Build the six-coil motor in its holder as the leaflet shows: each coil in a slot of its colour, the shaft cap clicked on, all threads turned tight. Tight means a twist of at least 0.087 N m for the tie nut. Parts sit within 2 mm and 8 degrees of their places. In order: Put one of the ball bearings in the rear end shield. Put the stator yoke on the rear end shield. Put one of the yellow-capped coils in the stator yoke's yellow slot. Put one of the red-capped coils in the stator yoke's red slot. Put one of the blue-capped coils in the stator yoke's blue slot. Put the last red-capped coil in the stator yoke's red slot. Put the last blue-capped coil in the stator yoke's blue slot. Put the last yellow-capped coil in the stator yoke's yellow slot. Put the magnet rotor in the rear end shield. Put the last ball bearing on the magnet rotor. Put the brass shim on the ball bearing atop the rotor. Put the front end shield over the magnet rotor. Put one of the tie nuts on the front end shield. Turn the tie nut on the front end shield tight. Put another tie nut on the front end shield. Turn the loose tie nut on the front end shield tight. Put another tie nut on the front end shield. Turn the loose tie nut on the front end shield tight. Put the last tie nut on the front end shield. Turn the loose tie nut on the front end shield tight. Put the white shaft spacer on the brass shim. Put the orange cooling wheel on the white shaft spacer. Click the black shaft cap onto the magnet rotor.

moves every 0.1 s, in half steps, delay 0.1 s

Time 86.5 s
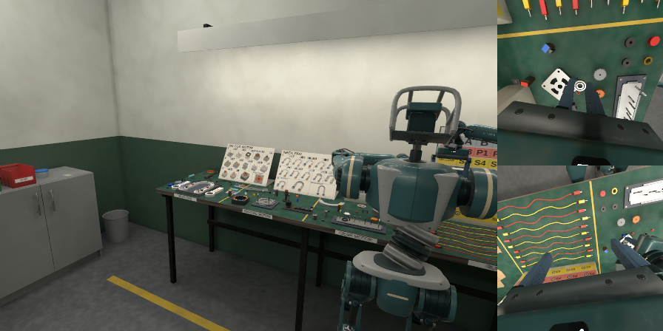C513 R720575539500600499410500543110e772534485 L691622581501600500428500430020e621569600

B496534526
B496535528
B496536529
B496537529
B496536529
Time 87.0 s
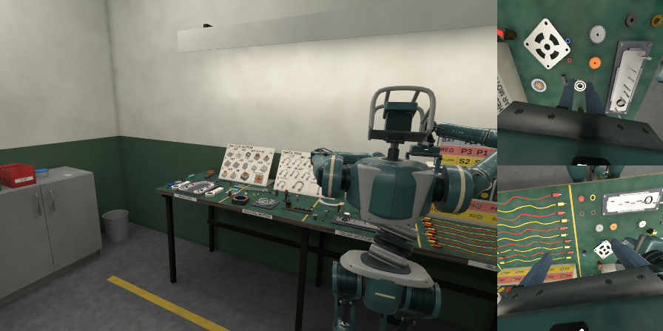C513 R699575551500600499406500535110e754534503 L667622589501600500435500424020e593569602

B496534528
B497531525
B497528522
B498523518
B498518515
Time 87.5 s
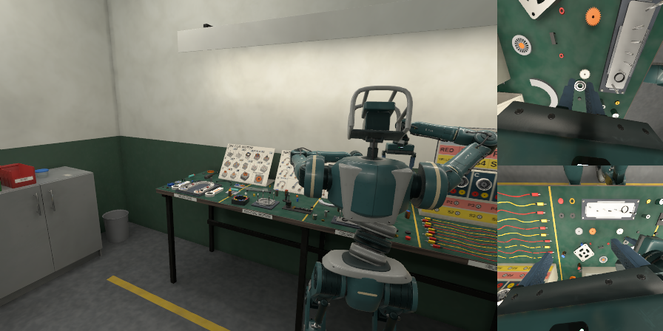C513 R675575562500600499403500525110e736534518 L638622597501600500443500418020e565569602

B499513510
B499507506
hold
hold
hold
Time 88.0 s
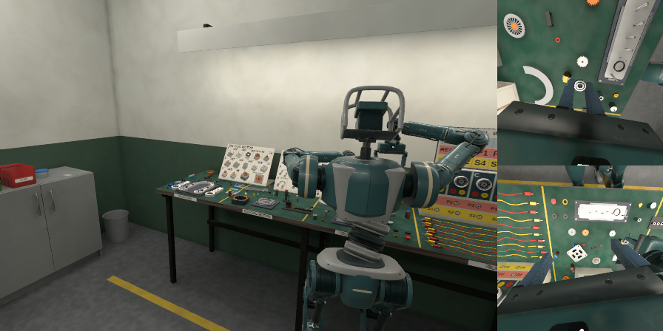C513 R668575564500600499403500523110e729534523 L631622598501600500445500416020e556569601

hold
hold
L474498509
L447498518
L419496526
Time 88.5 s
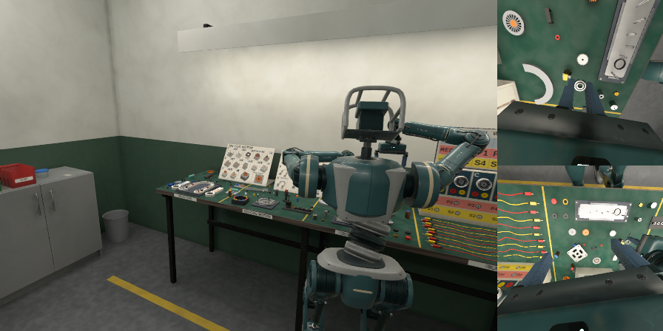C513 R669575564500600499403500523110e729534523 L628622599501600500445500416020e554569601

L406496531
L396496534
L396496534
L396496534501500502500
L396496534
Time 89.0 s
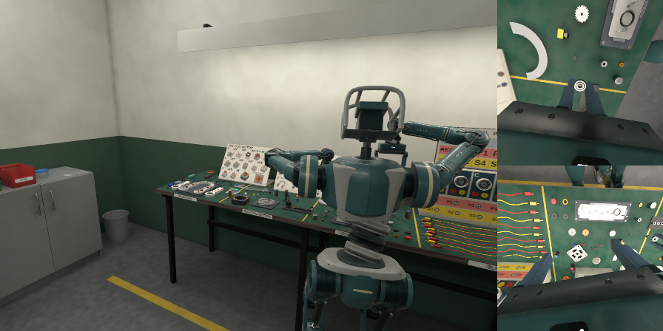C513 R668575564500600499403500523110e729534523 L602621607501600500445500416020e530570597

L398498535
L396496536
L396496534
L396496534e436496450
L396498534e442496450
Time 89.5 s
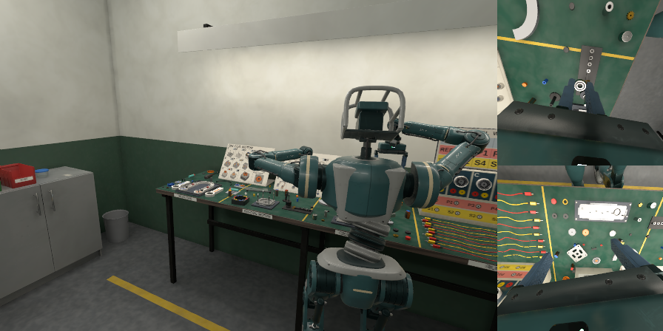C513 R668575564500600499403500523110e729534523 L575620616501600500445500416020e509571585

L394500535501500502500e451496452
L394502534e455504454
L397504532e462508458
L395506532e468504459
L395510532
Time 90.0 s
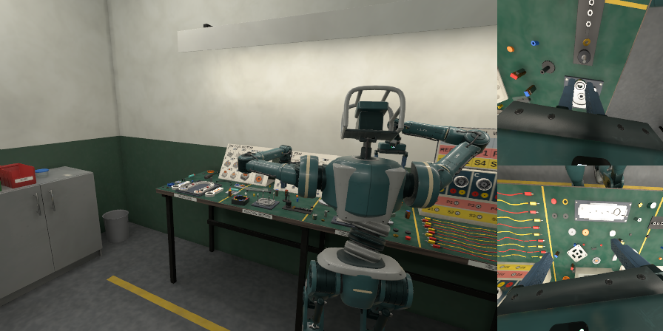C513 R668575564500600499403500523110e729534523 L550620624501600500445500416020e496571572

L397512530
L407522527
L438544519501500502500
L472564510
L493564504499500502500
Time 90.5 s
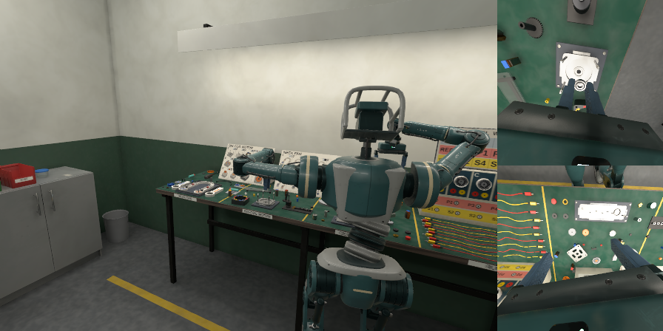C513 R668575564500600499403500523110e729534523 L525628631501600500445500416020e490573565

L499546502
L502524501
hold
hold
hold
hold
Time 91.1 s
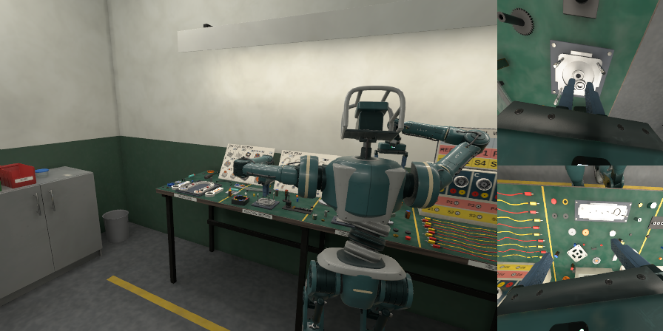C513 R668575564500600499403500523110e729534523 L525636631500600500445500416020e491575565

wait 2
L502512501502500499500
L501526502
L501534504503500497500
L502534507
L501528502
L502520501
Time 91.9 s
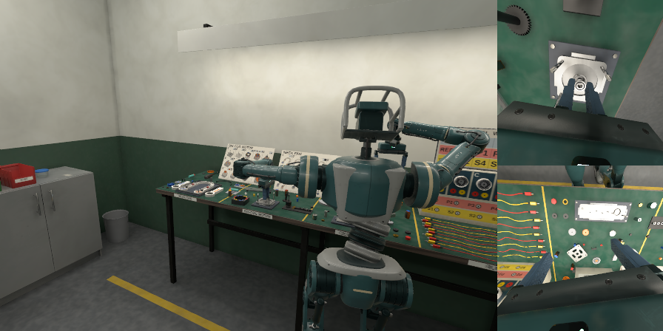C513 R668575564500600499403500523110e729534523 L525642632502600502445502416020e491576565

L500514500
L500510500
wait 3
L502506499
L502504501
hold
